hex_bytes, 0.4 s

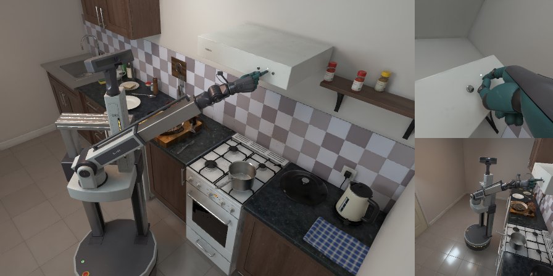R 273 558 1299, 68 -9 73, 66 -38 -65, 0, tips 33 78 94, 29 110 116, 5 29 74, -8 26 68, -19 29 65. Camera 2245, 3 59 80, 100 -5 0

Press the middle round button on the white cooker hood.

7FC801826800800800FFF800800800800800800800800800800800800800800800
